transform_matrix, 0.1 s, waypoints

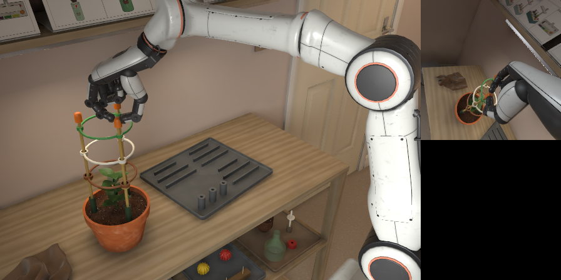R 671 204 408, 5 2 -100, 83 56 5, 3, tips 25 48 155, 27 80 157, 9 64 88, -14 61 79, -32 59 72. Camera -91 653 887, 61 -60 -52, -70 -71 1
matrix: -0.563 0.825 0.048 0.671 0.826 0.563 0.021 0.204 -0.009 0.051 -0.999 0.408; gripper: 0.003; thumb: 0.025 0.048 0.155; index: 0.027 0.080 0.157; middle: 0.009 0.064 0.088; ring: -0.014 0.061 0.079; little: -0.032 0.059 0.072

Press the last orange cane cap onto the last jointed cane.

matrix: -0.563 0.826 0.038 0.671 0.827 0.562 0.025 0.204 -0.001 0.046 -0.999 0.394; gripper: 0.000; thumb: 0.026 0.056 0.153; index: 0.028 0.071 0.153; ring: -0.014 0.062 0.079; little: -0.031 0.059 0.072
